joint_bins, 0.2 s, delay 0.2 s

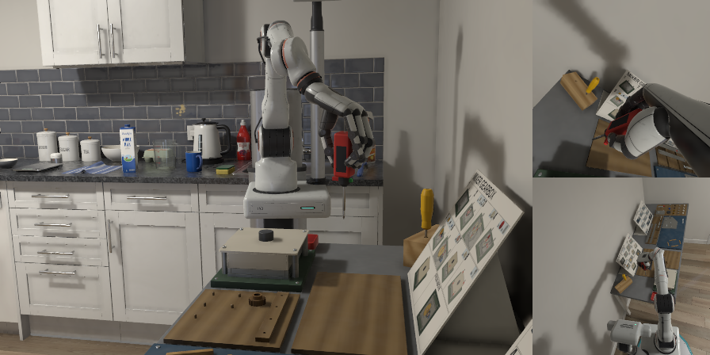R joints -6 14 91 20 65 -97, 649 182 281, 10 -1 -99, 40 92 3, 35, tips 28 41 176, 31 97 179, 5 96 178, -18 89 173, -39 124 156. Torso joints 546. Base. Camera 1970 43 471, -98 -4 -17, -4 100 -2

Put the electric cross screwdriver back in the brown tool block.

107 116 139 119 111 164 36 128 128 128 128 128 128 128 128 128 128 128 128 128 128 128 128 128 128 128
